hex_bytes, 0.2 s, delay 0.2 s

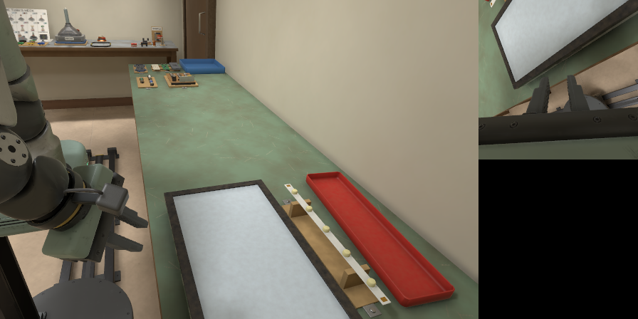R -134 327 345, 40 78 47, -5 53 -85, 25. Base. Camera 461, 3 48 88, 100 -6 0

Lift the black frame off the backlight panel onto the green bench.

7D883088B90990C8F6C69800800800
